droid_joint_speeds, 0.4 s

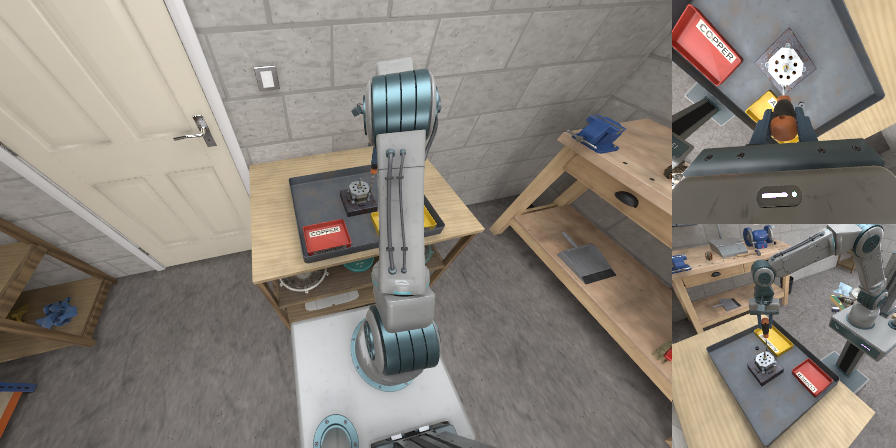R joints 4 35 -17 79 11 68 100, 623 -144 271, 0 1 -100, 84 -54 -1, 31. Torso joints 552. Base. Camera -3 134 756, 60 -13 -79, -21 -98 0

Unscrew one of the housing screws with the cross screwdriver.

[-0.09, 0.05, -0.14, 0.04, 0.09, -0.04, 0.61, 1.00, 0.000, 0.000, 0.000, 0.000]
